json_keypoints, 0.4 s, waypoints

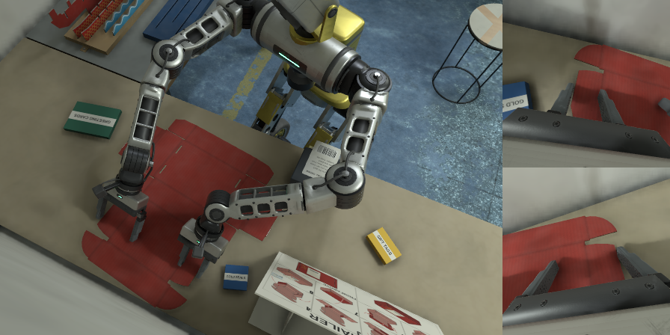R 735 -64 19, 68 12 -72, 19 -98 2, 109. L 674 166 22, 64 6 -77, 20 -98 9, 46. Base. Camera 696 413 990, -31 -30 -90, -68 73 -1
{"right": {"points": [652.5, -78.3, 105.4, 722.4, -0.5, 18.0, 746.9, -127.4, 20.1]}, "left": {"points": [596.8, 158.7, 113.5, 680.1, 133.6, 24.5, 667.1, 198.2, 18.8]}, "base": [0.0, 0.0, 0.000]}

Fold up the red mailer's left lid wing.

{"right": {"points": [652.8, -75.4, 97.9, 721.6, 0.6, 7.9, 746.3, -126.9, 12.8]}, "left": {"points": [601.6, 135.9, 138.1, 685.3, 110.3, 49.7, 673.0, 175.0, 44.0]}}
